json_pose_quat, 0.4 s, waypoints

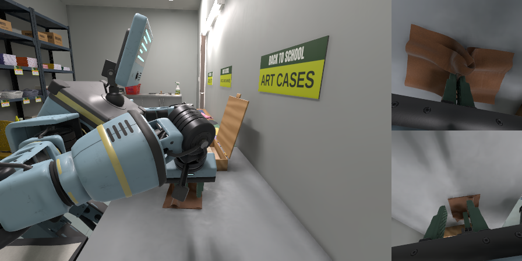R 468 -335 130, -4 47 -88, -100 -10 -1, 39. L 440 -119 32, 1 1 -100, -7 100 1, 4. Base. Camera 495 -791 398, -3 97 -23, 100 3 2
{"right": {"position": [0.468, -0.335, 0.130], "rotation": [0.168, -0.720, 0.650, 0.177], "gripper": 0.039}, "left": {"position": [0.440, -0.119, 0.032], "rotation": [0.003, -0.033, 0.999, 0.006], "gripper": 0.004}, "base": [0.000, 0.000, 0.000]}

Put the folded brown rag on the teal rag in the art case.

{"left": {"position": [0.448, -0.092, 0.127], "rotation": [0.000, -0.050, 0.999, 0.008], "gripper": 0.005}}
